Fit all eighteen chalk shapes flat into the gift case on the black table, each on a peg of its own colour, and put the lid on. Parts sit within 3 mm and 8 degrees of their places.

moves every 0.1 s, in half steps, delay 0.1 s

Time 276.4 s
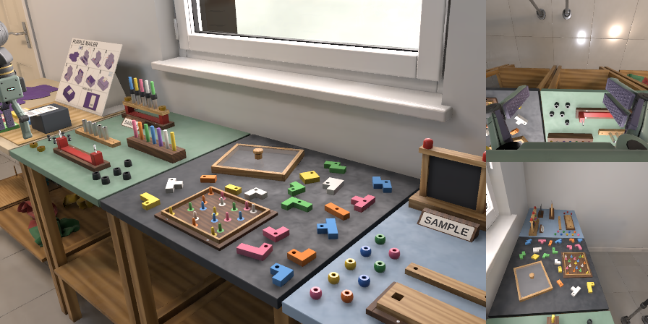C524 R349595541500600500427500569120e262551522

hold
B501498500
B503494500
B506489500
B509483499
B512477499
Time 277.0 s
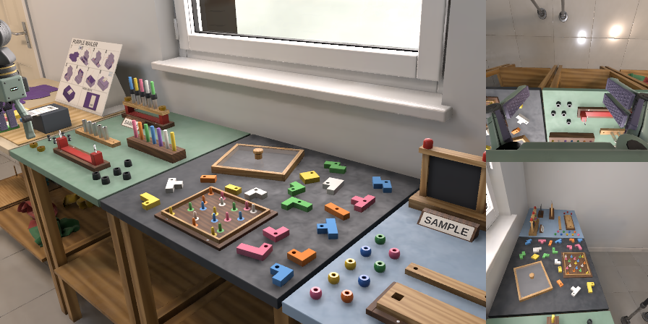C524 R352595540500600500427500569120e264551522

B514472499
B516467499
B518463499
B520460499
B522457499
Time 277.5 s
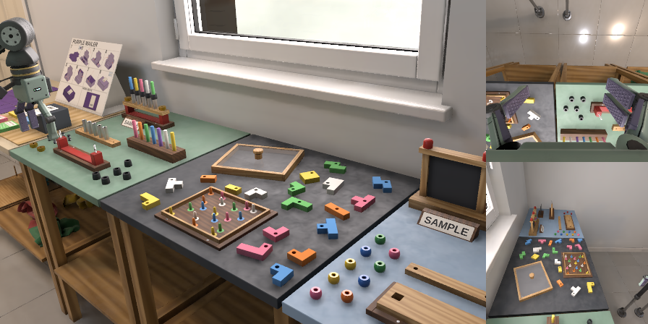C524 R369595534500600500428500569120e280551517

B523456498
B523455498
B522456498
B522456499
B522458499
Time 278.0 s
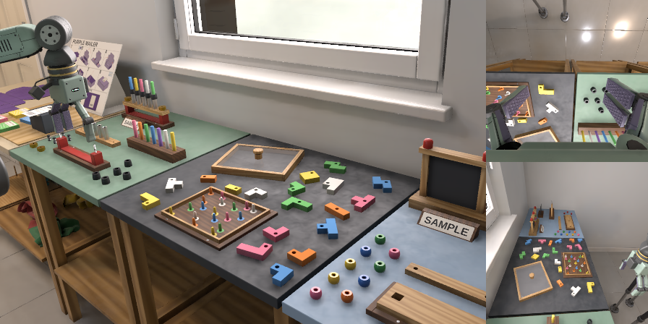C524 R397595526500600500428500570120e310551508

B520461499
B519463499
B516467499
B514472499
B511478499
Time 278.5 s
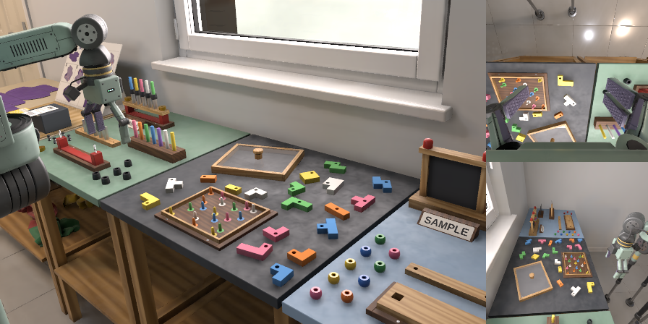C524 R416595520500600500428500570120e327551503

B509483499
B506488500
B503494500
hold
hold
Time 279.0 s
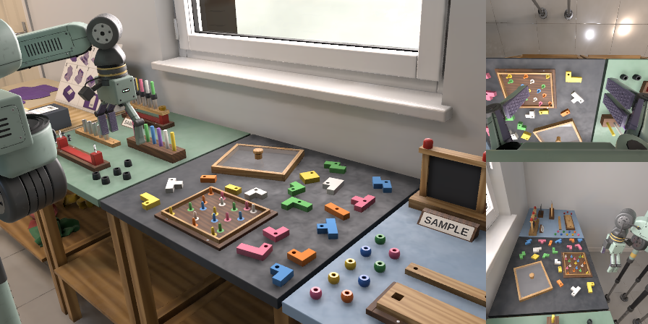C524 R423595517500600500429500570120e336551501

R505518504500480500460
R509536508500458500460
R513554513500436500460e505506509
R515564517500424500460e509514518
R517572517500418500460e510532529
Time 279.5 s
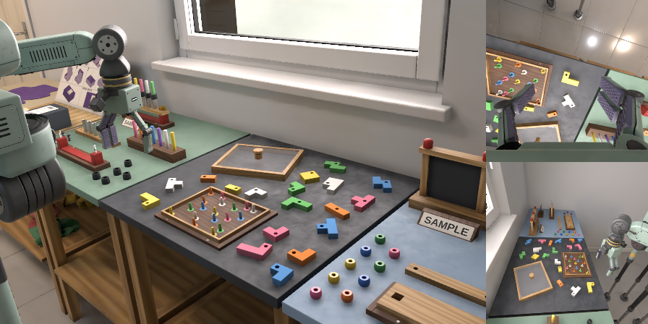C524 R424604519500600500409500542102e336551501

R517570517500416500460e511526524
R517572517501416498465e513514518
R516570518501416498500e514506514
R516570515501416498500e514530524
R516566515500420500500e513534526
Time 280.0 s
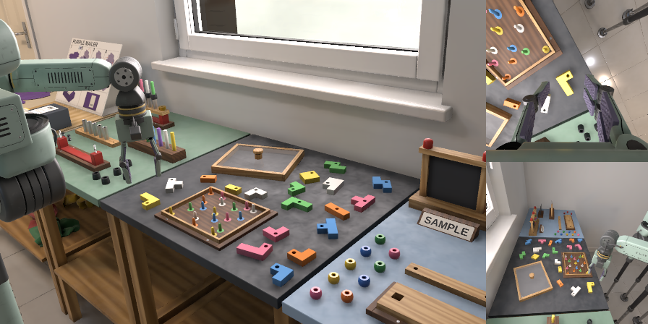C524 R429622524500600500405500470056e340556507

R513558513500434500500e515522520
R507546508502452501500
R503532503501474498500
R500520500501490498500
R500510500
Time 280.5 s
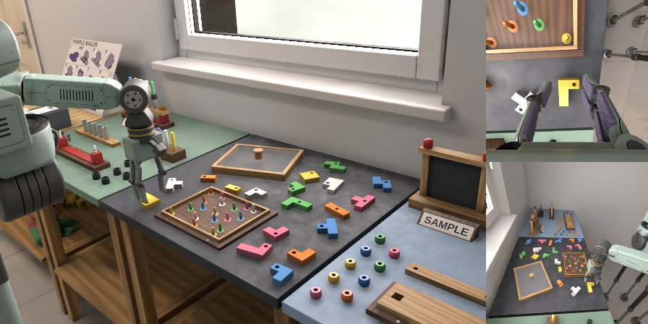C524 R431635526500600500427500432053e343561512

R500506500
R500504500
hold
hold
hold
R493506502
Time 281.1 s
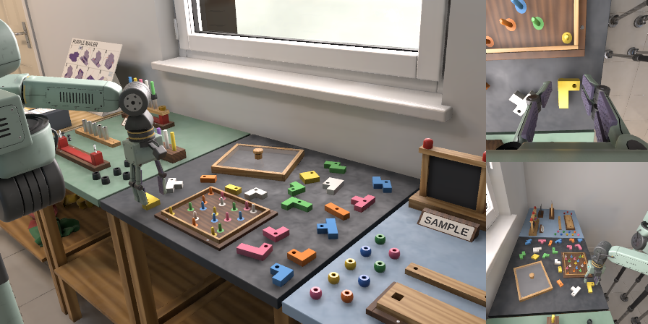C524 R431636526500600500427500432053e342562512

R489512504
R490518502
R497518500
R500514500
R500506500500498500485
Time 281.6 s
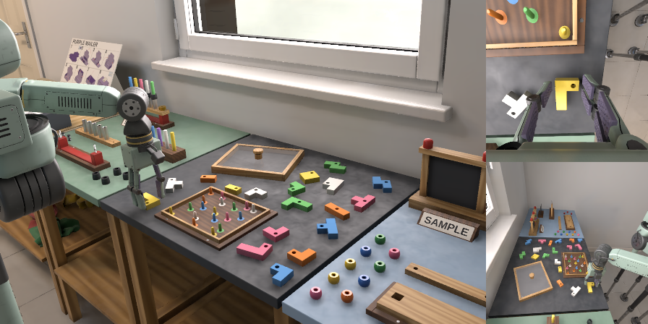C524 R429640527500600500427500432053e341563511

hold
hold
hold
hold
hold
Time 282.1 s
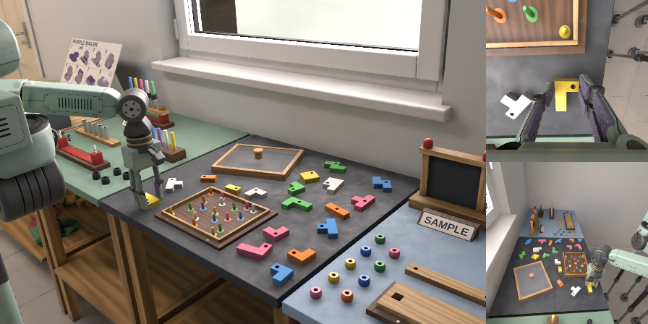C524 R429640527500600500427500431043e341564511

R500498500500502500495
R500482500
R503462497500506500500
R515448484500526500500
R535448466500548500500
R556464447499562502500
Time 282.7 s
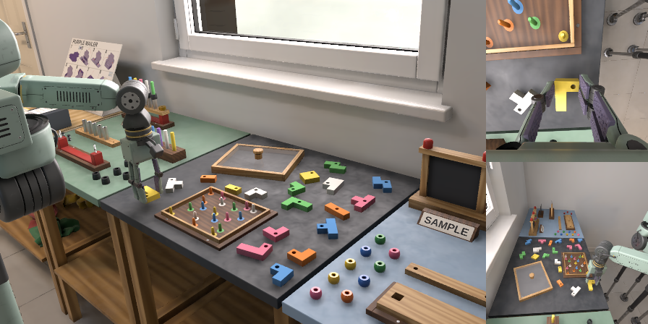C524 R430633525501600500422501437042e342561511

R568482432499568502500
R575496427500570500500
R576500425500570500500
R573502425498568499500
R573500425498568499500
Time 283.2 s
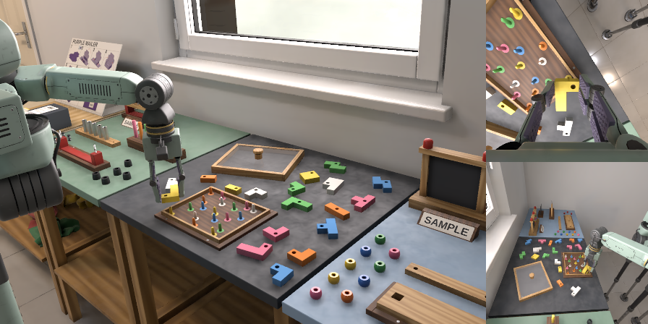C524 R448629509499600500400499492042e359560521

R576500425498570499500
R576500425498570499500
R572502430498564499500
R566502435500558497500
R551508449501546498500
